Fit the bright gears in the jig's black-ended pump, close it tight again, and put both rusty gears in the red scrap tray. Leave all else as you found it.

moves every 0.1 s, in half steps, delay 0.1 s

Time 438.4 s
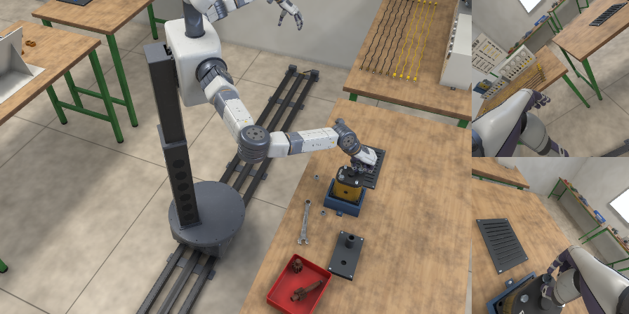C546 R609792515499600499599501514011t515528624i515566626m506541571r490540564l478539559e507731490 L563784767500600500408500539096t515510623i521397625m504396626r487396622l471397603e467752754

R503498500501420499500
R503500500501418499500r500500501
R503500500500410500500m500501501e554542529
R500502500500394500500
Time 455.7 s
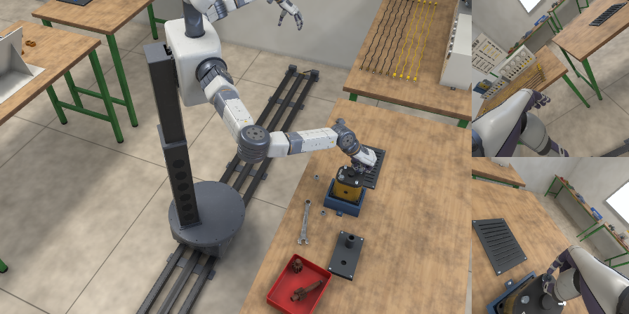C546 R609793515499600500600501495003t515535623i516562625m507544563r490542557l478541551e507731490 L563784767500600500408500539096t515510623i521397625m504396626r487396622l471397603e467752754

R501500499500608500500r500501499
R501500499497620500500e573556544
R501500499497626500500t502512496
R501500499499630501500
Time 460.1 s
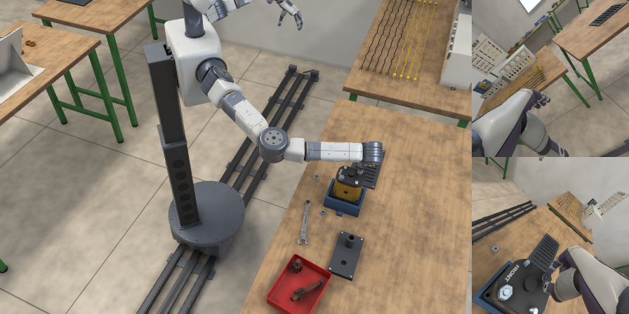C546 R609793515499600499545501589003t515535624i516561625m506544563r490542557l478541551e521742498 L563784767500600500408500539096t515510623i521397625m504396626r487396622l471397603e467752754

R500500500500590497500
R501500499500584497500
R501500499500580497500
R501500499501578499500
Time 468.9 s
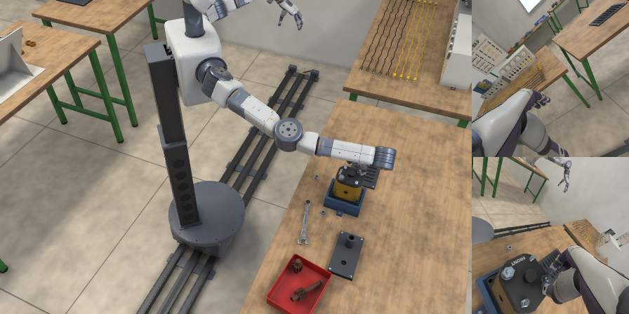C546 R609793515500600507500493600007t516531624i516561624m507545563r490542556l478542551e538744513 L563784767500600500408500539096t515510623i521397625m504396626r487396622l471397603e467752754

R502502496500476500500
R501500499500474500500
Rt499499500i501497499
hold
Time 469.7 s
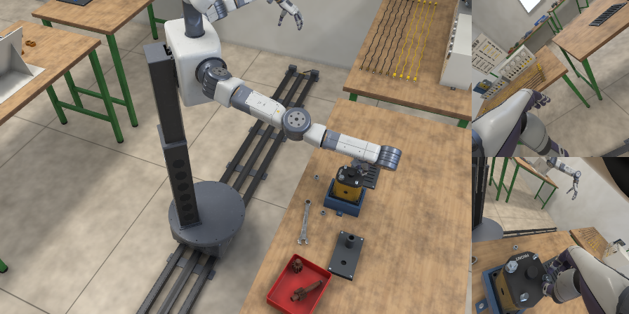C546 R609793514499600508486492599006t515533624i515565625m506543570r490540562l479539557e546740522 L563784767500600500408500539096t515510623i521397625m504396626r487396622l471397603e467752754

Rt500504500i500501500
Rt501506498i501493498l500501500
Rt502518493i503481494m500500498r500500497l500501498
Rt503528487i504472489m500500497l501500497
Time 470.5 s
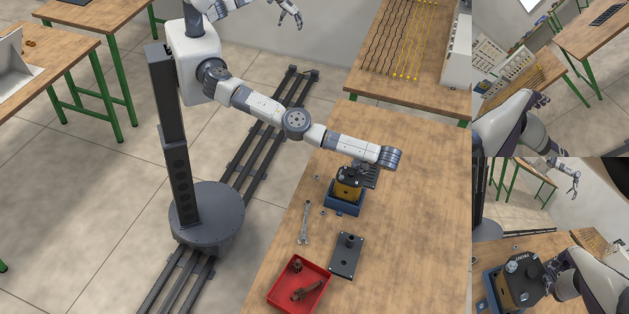C546 R609792514499600508486492599000t510537623i518560624m506543569r490541561l479540556e546740522 L563784767500600500408500539096t515510623i521397625m504396626r487396622l471397603e467752754

Rt507522490i503480491m500500497l500500498
Ri504480490m500500497r500501497l500500498
R503510500
R503512500500508500500t506522489i503479490m500501498r500501498l500501498
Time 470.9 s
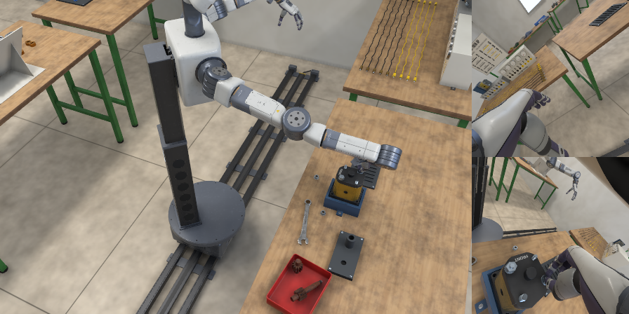C546 R609792515499600508486492599000t512542622i517557623m506543566r490541558l479540553e546739522 L563784767500600500408500539096t515510623i521397625m504396626r487396622l471397603e467752754

R503512500500520500500
R504512499500538500500
R503512497501552501500m500501498r500501499l500501499e416520414
R503512497500570500500
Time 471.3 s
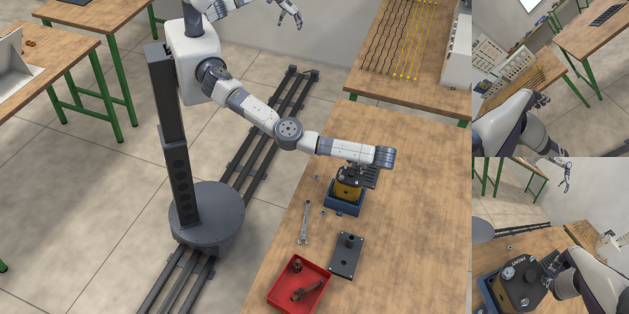C546 R609792515501600507503493600000t513542622i517557623m506544564r490542557l478541552e538743513 L563784767501600500408500539096t515510623i521397625m504396626r487396622l471397603e467752754

R500512497499590501500
R500510497500602500500
R500510497503598500500
R500512497500594500500
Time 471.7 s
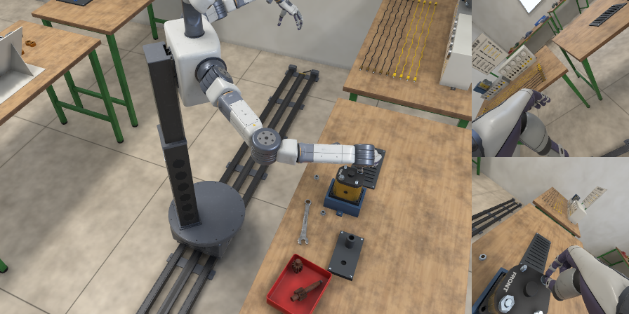C546 R609792515505600506559493581000t513542622i518557623m506545562r490542556l478542551e518741496 L563784767501600500408501539096t515510623i521397625m504396626r487396622l471397603e467752754

R500512497500584500500
R500512497500576500500
R500512497500568500500
R500512497500566500500
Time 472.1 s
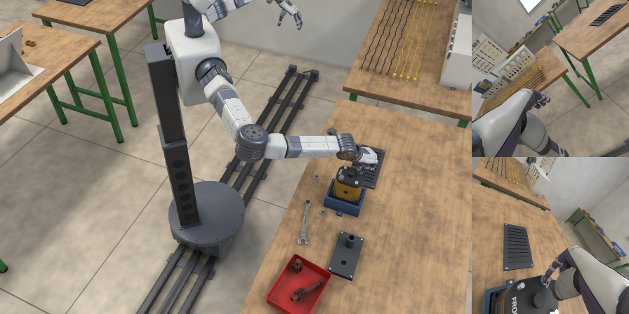C546 R609792515507600503590492543000t513542622i518557623m506545562r490542556l478542551e506730489 L563784768501600500408501539096t515510623i521397625m504396626r487396622l471397603e467752754

R500512497500568500500
R500512497499570501500
R500512497499572501500
R500510497500570500500
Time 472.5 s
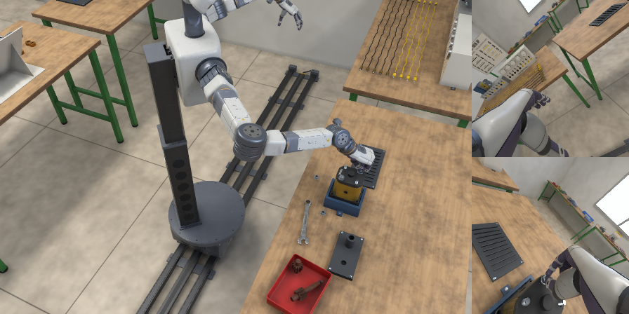C546 R609792515508600499599492493000t513543621i517557624m506545562r490542556l478542551e504728489 L563784767500600500408500539096t515510623i521397625m504396626r487396622l471397603e467752754

R502510496500570500500
R502510496499564501500
R500510494499558501500
R500510494499552501500
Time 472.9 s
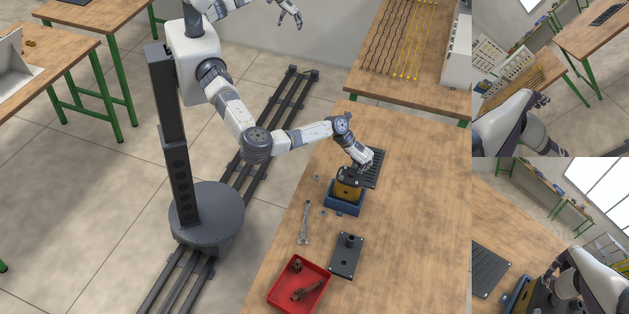C546 R609792516508600497589492455000t513543621i517557624m506545562r490542556l478542551e509734491 L563784767500600500408500539096t515510623i521397625m504396626r487396622l471397603e467752754

R500510494500550503500e536532521
R500510494500546503500
R500510494499542501500
R499510496499542501500
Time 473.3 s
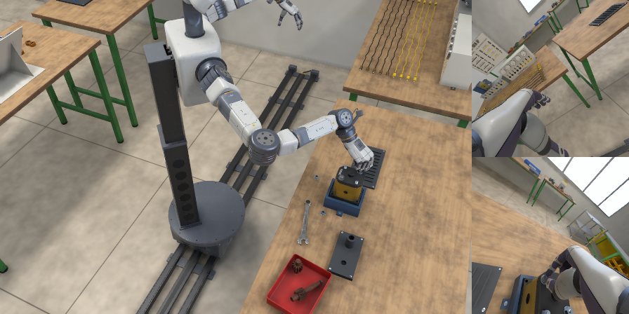C546 R609792516506600495567492426000t513543621i518557624m506545562r490542556l478542551e516740495 L563784768500600500408500539096t515510623i521397625m504396626r487396622l471397603e467752754

R499510496499542501500
R499510496500542503500
R497510494500542503500
R497510494500542503500
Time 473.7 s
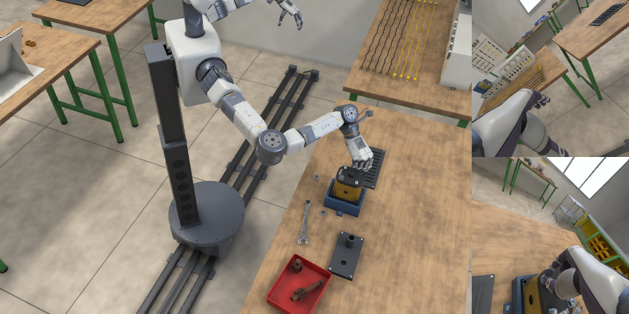C546 R609792516504600493544492411000t513543621i518558624m506545562r490542556l478542551e522746499 L563784767500600500408500539096t515510623i521397625m504396626r487396622l471397603e467752754

R497512494499542501500
R497512494499534501500
R497510494499524501500
R497510494500516503500
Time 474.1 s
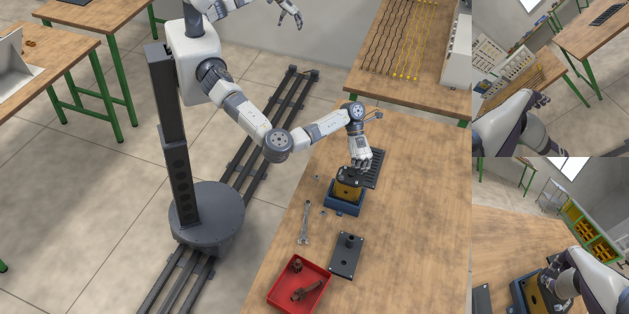C546 R609792516503600492522492403000t513543621i518557624m506545562r490542556l478542551e528750505 L563784768500600500408500539096t515510623i521397625m504396626r487396622l471397603e467752754

R497510494500516503500
R497510494500516503500
R496510496499516501500
R496510496499514501500
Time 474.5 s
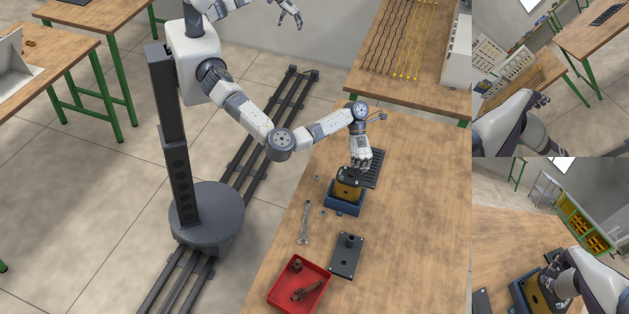C546 R609792516501600492512492401000t512542621i518558624m506545562r490542556l478542551e530751508 L563784767500600500408500539096t515510623i521397625m504396626r487396622l471397603e467752754

R496510496500514503500
R497510494500512503500
R496510496500512503500
R496510496499514501500
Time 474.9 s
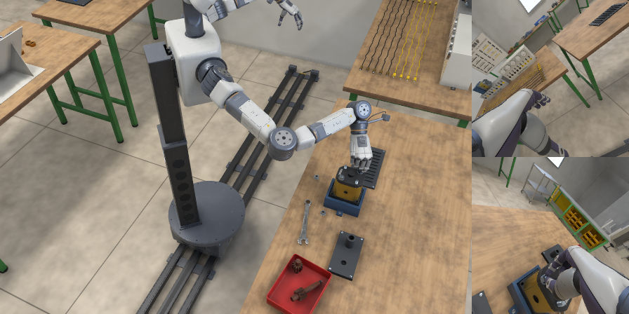C546 R609792516501600492504492400000t512542621i518558624m506545562r490542556l478542551e532752510 L563784767500600500408500539096t515510623i521397625m504396626r487396622l471397603e467752754

R496510496499514501500
hold
R500500497500498500500
hold
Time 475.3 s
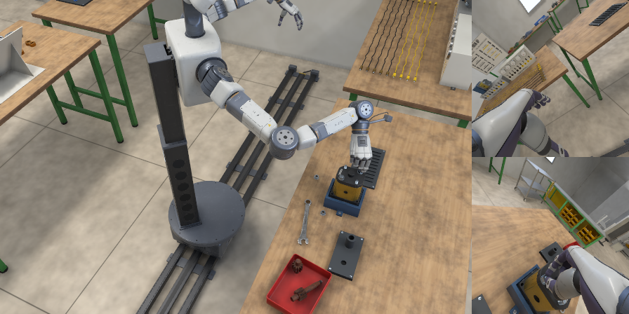C546 R609792516500600492498492400000t512542621i518558624m506545562r490542556l478542551e534752511 L563784767500600500408500539096t515510623i521397625m504396626r487396622l471397603e467752754

hold
hold
hold
Rt506521490m500500501r499501500
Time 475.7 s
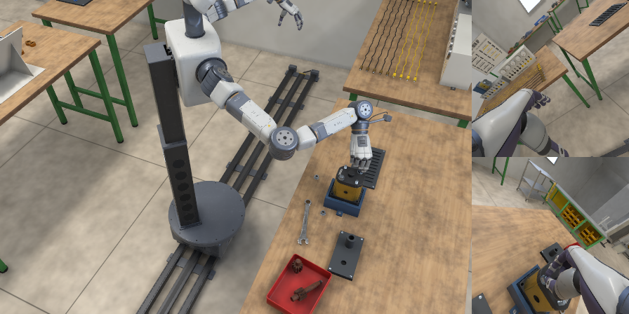C546 R609792516501600492500492400000t512542621i517558624m506545562r490542556l478542551e533752511 L563784767500600500408500539096t515510623i521397625m504396626r487396622l471397603e467752754

Rt505512495i502486494m500499503r500500502l500499501
Rt503496500i499499499m500499504r500498507l501499503
Rt503486503i498508502m500499506r500498508l501498507
Rt503485503i498511503r500499506
Rt501487503i498509502m500500503r500499503
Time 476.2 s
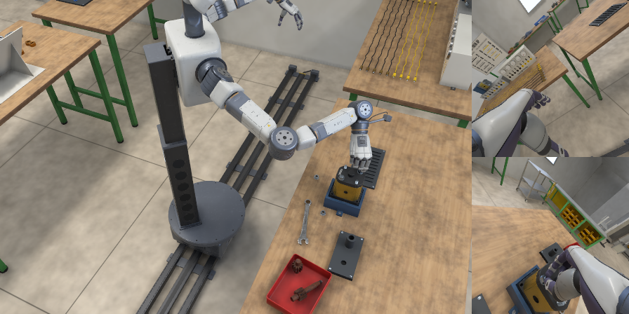C546 R609791515501600492500492400000t514540622i517556623m506544566r490541561l478540553e533752511 L563784767500600500408500539096t515510623i521397625m504396626r487396622l471397603e467752754

R501502501t500496501i499502500m500500502r500500502l500500502
Rm500500502r500500501l500500502
R499498501500498500500m500500502
R496490498500490500500m500500502
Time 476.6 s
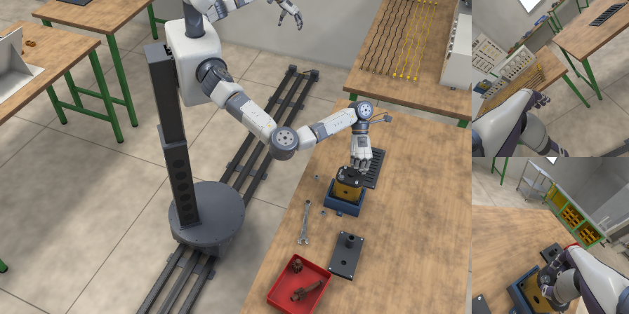C546 R609792515500600492500492400013t515527625i515566626m506543571r490540566l479539559e533752511 L563784767500600500408500539096t515510623i521397625m504396626r487396622l471397603e467752754

R496482496501474501500m500500502
R496486496501446501500m500500502
R497492497500420500500m500500502
R497498497500406500500
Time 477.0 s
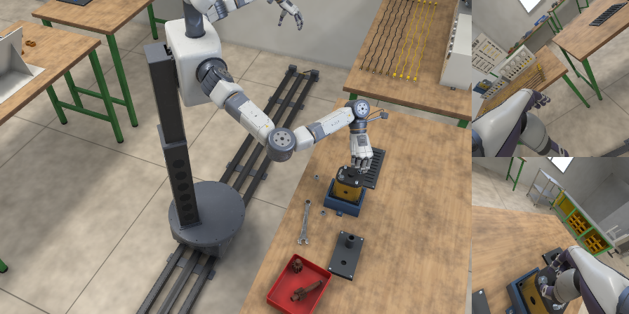C546 R609789515501600492518492402013t515527625i515566625m506543573r490540566l479539560e529750506 L563784767500600500408500539096t515510623i521397625m504396626r487396622l471397603e467752754

R499498499500402500500
R499500499500402500500
R500500500501402499500
R500500500503400500500
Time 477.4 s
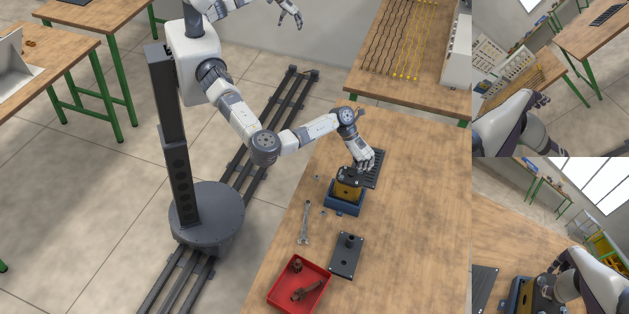C546 R609789515505600494568492427013t515527625i515566625m506543574r490540566l479539560e515740494 L563784767500600500408500539096t515510623i521397625m504396626r487396622l471397603e467752754

R499500499503402500500
R500500497501412499500
R500498497501422499500
R502498496501434499500
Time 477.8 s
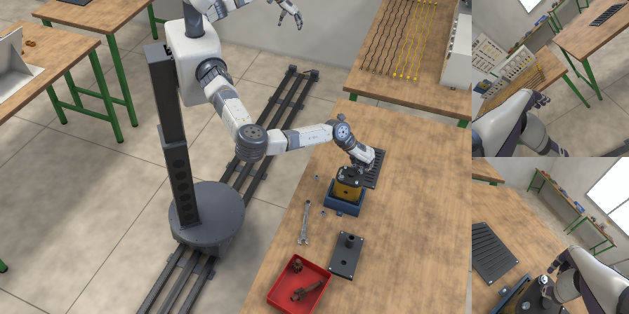C546 R609789515507600498599493491013t515527625i515566625m506543574r490540566l479539560e505728489 L563784767500600500408500539096t515510623i521397625m504396626r487396622l471397603e467752754

R503498497503446497500
R503500497501462499500
R501500499501476499500
R500498500501486499500
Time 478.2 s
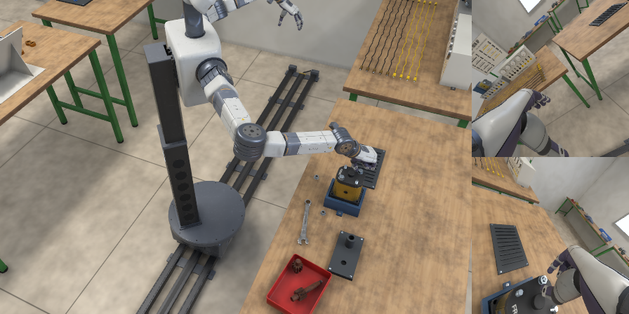C546 R609789515507600502596493528013t515527625i515566625m506543574r490540566l479539560e504728489 L563784767500600500408500539096t515510623i521397625m504396626r487396622l471397603e467752754

hold
R500500500500498500500
hold
hold
hold
